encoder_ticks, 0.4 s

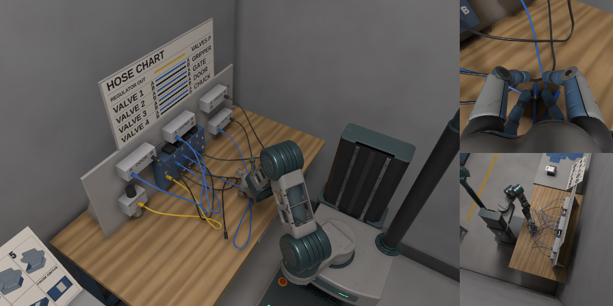R joints 20 100 31 133 18 -32 157, -99 -420 49, -59 -51 -63, -12 83 -55, 38, tips 0 -28 157, 28 0 158, 0 29 158, -29 0 158. Torso joints 577. Base. Camera 788 41 1146, -62 -39 -69, -54 84 1
2279,3185,2402,3558,2249,1684,3834,38,0,-28,157,28,0,158,0,29,158,-29,0,158,577,0,0,2048

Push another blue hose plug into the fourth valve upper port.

2257,3160,2504,3523,2345,1604,3948,38,0,-28,157,28,0,157,0,29,158,-29,0,158,577,0,0,2048
